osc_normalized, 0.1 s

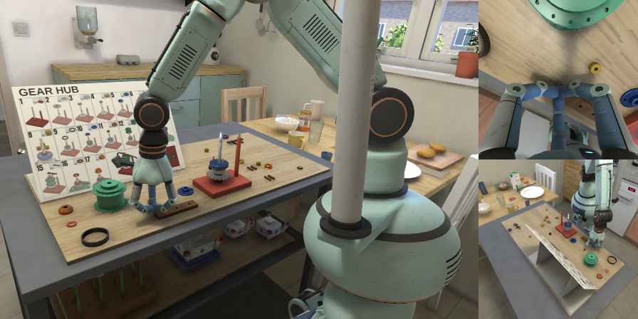R 307 350 28, 1 1 -100, 3 -100 -1, 0, tips 0 -7 132, 7 4 132, -7 4 131. Base. Camera -295 715 466, 62 -68 -39, -71 -70 8

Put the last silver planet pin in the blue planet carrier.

[0.000, -0.003, 0.044, 0.000, 0.000, 0.000, 1.00, 0.000, 0.000, 0.000, 0.000, 0.000, 0.000, 0.000, 0.000, 0.000, 0.000, 0.000, 0.000]
